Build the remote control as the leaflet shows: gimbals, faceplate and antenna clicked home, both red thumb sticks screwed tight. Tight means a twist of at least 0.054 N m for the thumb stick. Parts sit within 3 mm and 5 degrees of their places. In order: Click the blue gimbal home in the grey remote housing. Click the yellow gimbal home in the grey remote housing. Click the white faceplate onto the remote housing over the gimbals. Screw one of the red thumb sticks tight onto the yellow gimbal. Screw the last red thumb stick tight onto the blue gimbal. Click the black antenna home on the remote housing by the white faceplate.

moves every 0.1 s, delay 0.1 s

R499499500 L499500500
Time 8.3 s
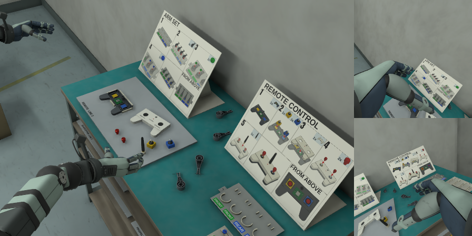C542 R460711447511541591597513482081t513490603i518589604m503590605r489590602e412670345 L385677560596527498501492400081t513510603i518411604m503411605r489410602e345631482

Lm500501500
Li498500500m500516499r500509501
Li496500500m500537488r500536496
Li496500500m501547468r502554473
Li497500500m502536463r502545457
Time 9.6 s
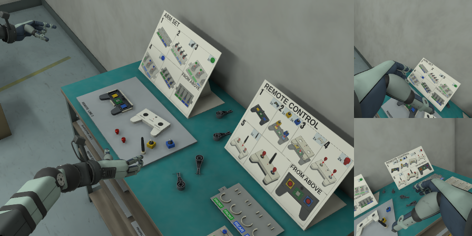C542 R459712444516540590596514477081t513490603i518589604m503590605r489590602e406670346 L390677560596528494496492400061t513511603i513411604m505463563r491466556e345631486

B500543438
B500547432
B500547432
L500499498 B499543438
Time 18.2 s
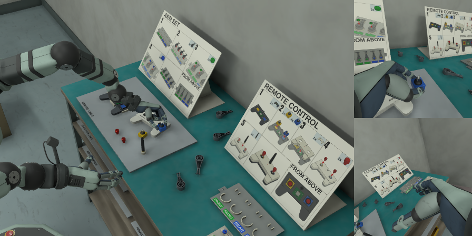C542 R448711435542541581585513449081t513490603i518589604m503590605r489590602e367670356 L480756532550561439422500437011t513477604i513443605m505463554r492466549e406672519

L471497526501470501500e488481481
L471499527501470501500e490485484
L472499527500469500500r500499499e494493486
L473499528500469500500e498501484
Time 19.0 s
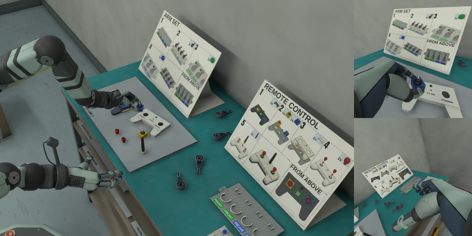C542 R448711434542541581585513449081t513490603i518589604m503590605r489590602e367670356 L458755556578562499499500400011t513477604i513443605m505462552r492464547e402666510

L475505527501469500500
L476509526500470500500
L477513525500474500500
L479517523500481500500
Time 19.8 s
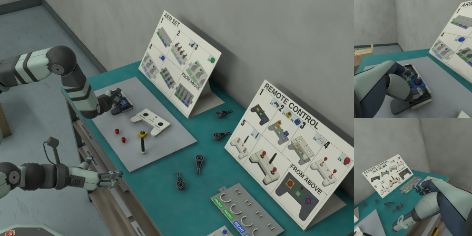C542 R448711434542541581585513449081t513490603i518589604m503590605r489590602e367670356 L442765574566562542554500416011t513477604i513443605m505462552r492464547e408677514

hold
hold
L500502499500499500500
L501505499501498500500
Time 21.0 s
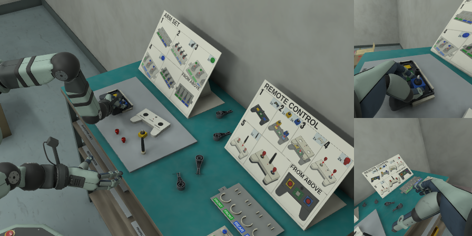C542 R448711434542541581585513449081t513490603i518589604m503590605r489590602e367670356 L442769574566561544555501417011t513477604i513443605m505462552r492464547e409682513

Lt500491498i501510497
Lt501497499i500503499
Lt501500500i500499500
Lt501500500i500499500
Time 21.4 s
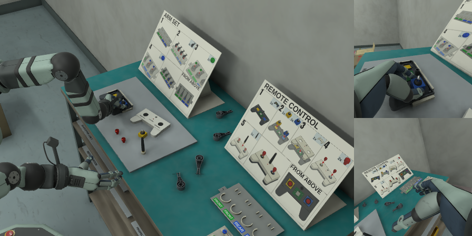C542 R448711434542541581585513449081t513490603i518589604m503590605r489590602e367670356 L442769574566561544555501417013t513478604i513442605m505462552r492464547e409682513

Lt500501500i500499500
Li500499500
L499499500t500501500i500499500
L499496501499501500500
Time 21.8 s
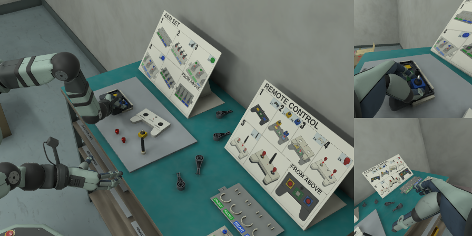C542 R448711434542541581585513449081t513490603i518589604m503590605r489590602e367670356 L442769574566561544555501417015t513479604i513441605m505462552r492464547e409681513

L498493501499502499500
L498492501499502499500t500501500m500501504r500501503
L498493501t500502500m500502506r500501504
Lm500501507r500500505
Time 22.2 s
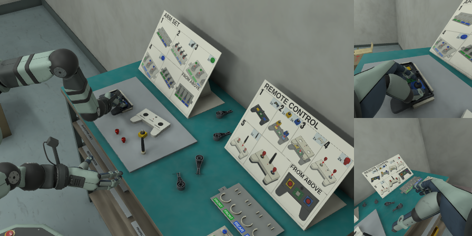C542 R448711434542541581585513449081t513490603i518589604m503590605r489590602e367670356 L442766574567561542553499415015t513480604i513440605m505463556r492465549e408678514

Lm500500505r500501505
Lm500499504r500501504
Lr500501503
Lt500499500i500501500m500500502
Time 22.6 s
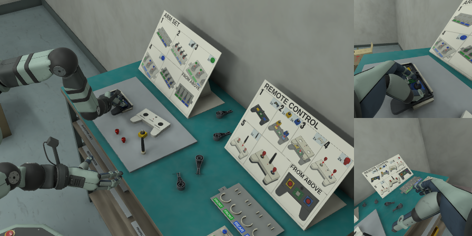C542 R448711434542541581585513449081t513490603i518589604m503590605r489590602e367670356 L442766574567561542553499415017t513481604i513440605m506463562r492466555e408678514

Lt500496500i500505500r500500501
hold
Lt500496500i500505500
Lt500497500i500505500
Lt500497500i500505500
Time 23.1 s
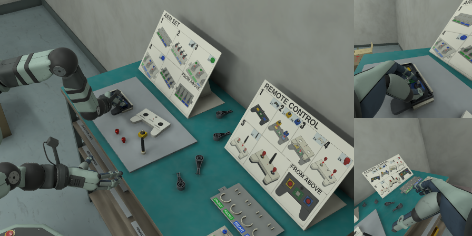C542 R448711434542541581585513449081t513490603i518589604m503590605r489590602e367670356 L442766574567561542553499416010t513477604i513445605m506464562r492466555e408678514

Lt500497500i500505500
Lt500497500i501505500
Lt500496500i501505500
Li501506500
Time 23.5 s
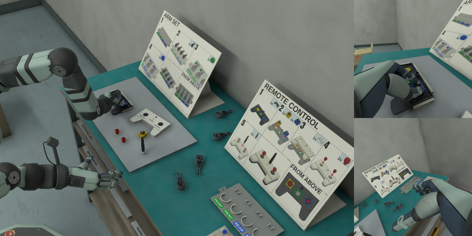C542 R448711434542541581585513449081t513490603i518589604m503590605r489590602e367670356 L442766574567561542553499416004t513474604i514451606m506464562r492466555e408678514

Lt500496500i500500499
Lt500499500i500504499
Lt500495498i501508497m500500499r500500499
L499500501t500495498i501509497m500500497r500500497
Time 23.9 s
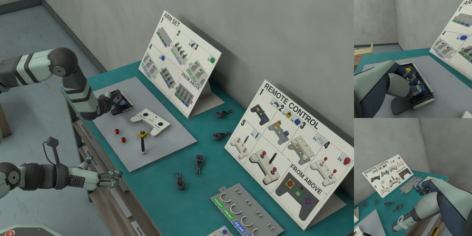C542 R448711434542541581585513449081t513490603i518589604m503590605r489590602e367670356 L442766574567561542553499416001t513471604i514453606m506464562r492466555e408678514

Lt500494498i501509497
L499504501t500493498m500500497
L500508501t500494499i501506498m500500497r500500498
L500511501i501507498r500500498
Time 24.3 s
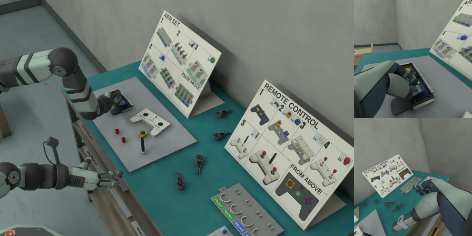C542 R448711434542541581585513449081t513490603i518589604m503590605r489590602e367670356 L441766575567561542554500416000t514471604i514455605m506463559r492466552e408679514

L500514501t499492498i501508497m500500497r500500498
L500517501t498493498i501507498r500500498
L501519501t498494498r500499498
L501521500r500499499
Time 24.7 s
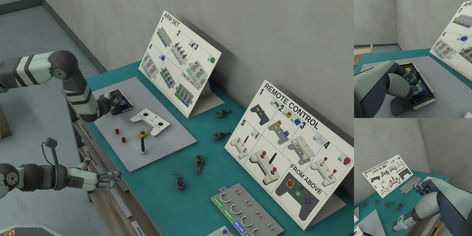C542 R447711434542540581585513449081t513490603i518589604m503590605r489590602e368670356 L441767575568559543554500416000t516472604i514456605m506463556r492466550e409681514

L501522500m500500501r500499501
L502523500r500500501
L502521500r500500501
L502516500i500505498
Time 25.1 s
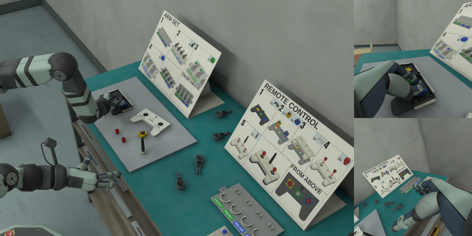C542 R447711434542540581585513449081t513490603i518589604m503590605r489590602e368669356 L441767575568558544554501416000t517473604i515457605m506463556r492465550e409682514

L502511500
L502505500
L502501500
L502501500
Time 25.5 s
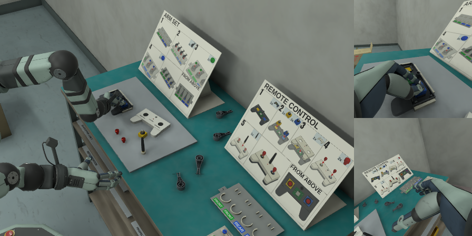C542 R448711434542541581585513449081t513490603i518589604m503590605r489590602e368670356 L441766575567560542553500416000t515472604i515456605m506463557r492465550e408679514

hold
Lt500494498
Li501507497
L499500501500500500500
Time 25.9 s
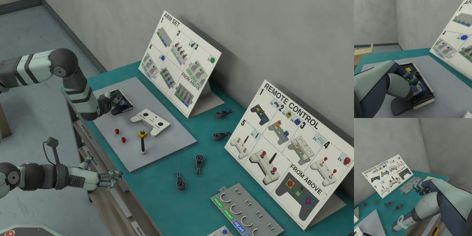C542 R448711434542541581585513449081t513490603i518589604m503590605r489590602e367670356 L441766575567561542554500416000t514471604i514455605m506463557r492465550e408679514

Lt500494499
hold
Lt501492498i501508497
L499500501t501491497i501509496m500500499
L499500501t501490497i501511496r500500499
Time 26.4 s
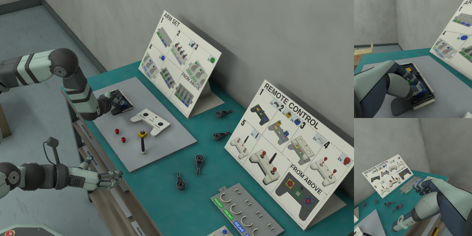C542 R448711434542541581585513449081t513490603i518589604m503590605r489590602e367670356 L441766575567561542554500416000t514471604i514456605m506463556r492465550e408679514

Lt501489496i502512495m500499498
Lt501487496i502513495r500499498
Lt502487496
Lt501494499i501506498
L500502500t500501500i500499500m500501501r500501501
L501503500
L501503500499500500500t500501500i500499500
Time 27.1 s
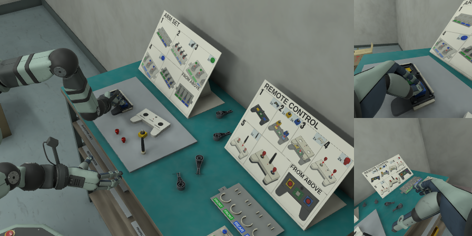C542 R448711434542541581585513449081t513490603i518589604m503590605r489590602e367670356 L441766575567561543554500416001t514472604i514455605m506463555r492465549e408679514

Lt500501500i500499500
Lt500502500i500498500
Lt499507500i499493500m500500501r500500501
Lt498511500i498486499m500501503r500501503
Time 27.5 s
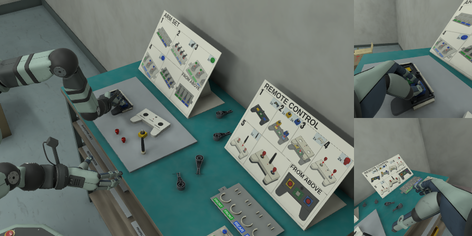C542 R448711434542541581585513449081t513490603i518589604m503590605r489590602e367670356 L442766575567561542554499416003t515474604i514453605m506463556r492465549e408679514

Lt498514500i498481499r500501504
Lt499512500i499477498m500501503r500501504
Lt499507500i500488500m500500502r500500503
Lt499502500i500497501m500499504r500500502
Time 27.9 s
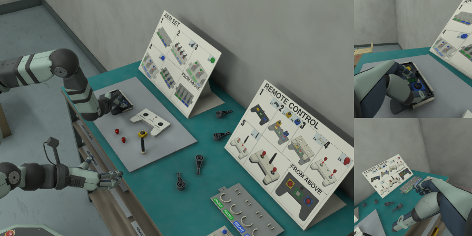C542 R448711434542541581585513449081t513490603i518589604m503590605r489590602e367670356 L442767575567561542554499416028t513488604i512431604m506465559r492466554e408679514

Lt500499500i500503502
L499499501r500500501
hold
L499498501i500501500
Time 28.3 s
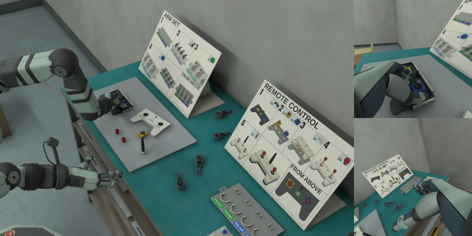C542 R448711434542541581585513449081t513490603i518589604m503590605r489590602e367670356 L442767575567561542554499416026t513487604i512434606m506463562r492466555e408679515

L498492500
L497485499
L497478498
L499474497
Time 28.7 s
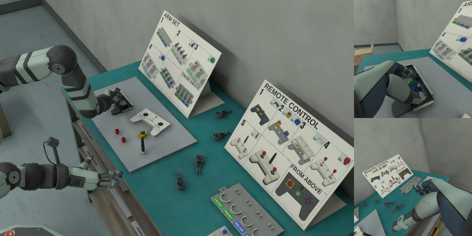C542 R448711434542541581585513449081t513490603i518589604m503590605r489590602e367670356 L441761574567561542554499416026t513487604i512434605m506463562r492466555e406674514

L502471494500503500500
L505468490500508500500
L508470483500515501500
L511477476500522501500
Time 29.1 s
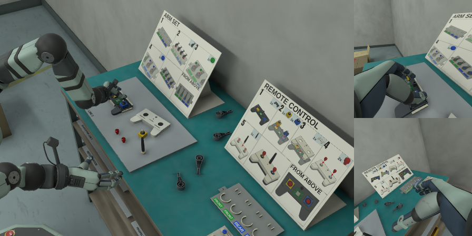C542 R448711434542541581585513449081t513490603i518589604m503590605r489590602e367670356 L444749569571562534543500410026t513487604i512434605m506463562r492466555e400662512

L513486471500526501500
L515494469500529502500
L516499469500530502500
L516500469499531502500
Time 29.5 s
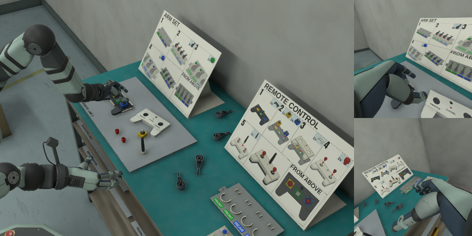C542 R448711434542541581585513449081t513490603i518589604m503590605r489590602e367670356 L450745555577564504504501400026t513487604i512434605m506463562r492466555e395655511

L516502468499531502500
L516503469499531502500
L515510471500530501500e501499532
L514519475500529501500e508509534
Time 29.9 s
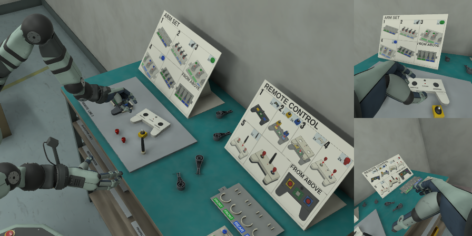C542 R448711434542541581585513449081t513490603i518589604m503590605r489590602e367670356 L457747541570566471461501408026t513487604i512434605m506463563r492466555e393652522

L510527483500524501500
L506530492500517501500
L501528497499510501500
L499521499499505500500
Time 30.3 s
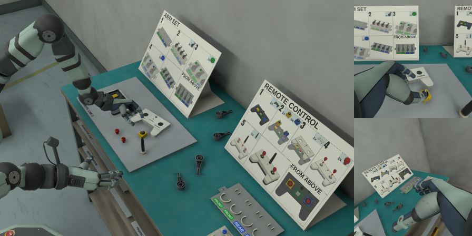C542 R448711435542541581585513449081t513490603i518589604m503590605r489590602e367670356 L460759536559567454439500421026t513487604i512434605m506463563r492466555e399661532

L498512499
L499505500
L499501500
hold
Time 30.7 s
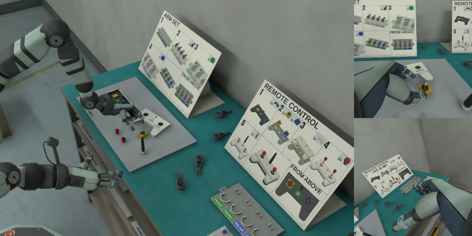C542 R448711434542541581585513449081t513490603i518589604m503590605r489590602e367670356 L460762535558566453438500422026t513487604i512434605m506463563r492466555e401664534

hold
L501503499t500499500i500502500
L504508497501499500500t500494499i501506499m500500499r500500499
L507513495t500499500i500502500m499500500r500501500
L508516494t500497500i500503500r500500499
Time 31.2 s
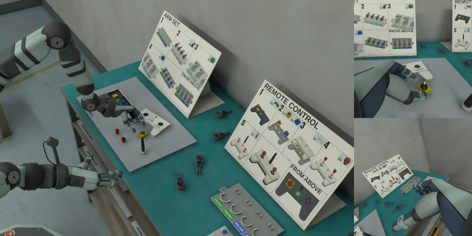C542 R448711434542541581585513449081t513490603i518589604m503590605r489590602e367670356 L462765534559567454438500421021t513484604i513438605m505463562r492466555e402667532

L507514495t500501500i500498500r500500501
L505510496i500499500
L502505498t500501500
L500502499
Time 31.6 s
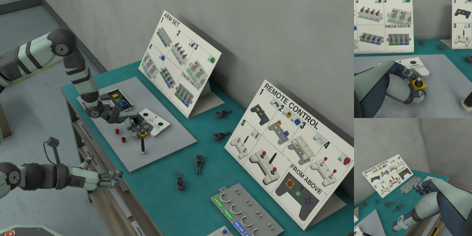C542 R448711434542541581585513449081t513490603i518589604m503590605r489590602e367670356 L465770532559567454438500421022t513485604i513436605m505463562r492466556e405671532

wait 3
Lt500496500i500503500
Lt500495500i500505500
hold
Lt500496500i500505500
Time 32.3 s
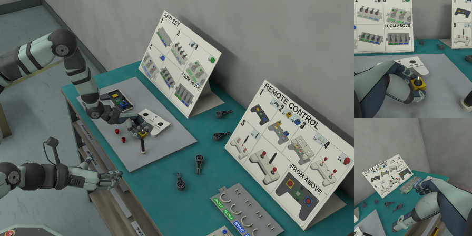C542 R448711434542541581585513449081t513490603i518589604m503590605r489590602e367670356 L465770532559567454438501421018t513482604i513439605m505463562r492466556e405672532

Lt500497500i500505500
Lt500497500
Lt500496500i500505500
Li500504499r500500499
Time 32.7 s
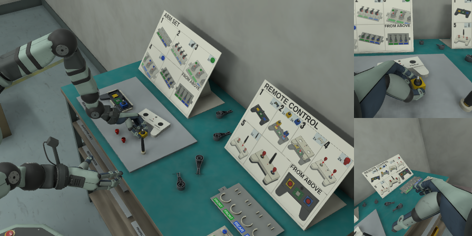C542 R448711434542541581585513449081t513490603i518589604m503590605r489590602e367670356 L465770532559567454438501421013t513479605i513443606m505464562r492466556e405672532

Lt501491498i501509497m501500498r500500498
Lt501486496i502514495m501500497r500500497
L499496500i502513496
L499490500t501485496i502514496m500500497r500500498
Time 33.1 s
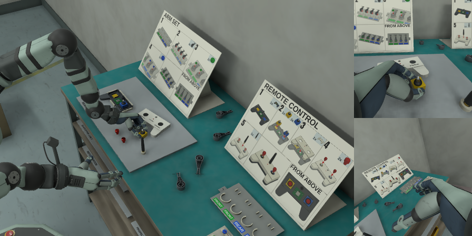C542 R448711434542541581585513449081t513490603i518589604m503590605r489590602e367670356 L465770532559567454438501421011t513478604i513445605m506463560r492466553e405671532

L496484506t501486496m500500497r500500498
L491480514r500500498
L486478523499497500500m500500497r500500498
L482477530499493500500e485478509
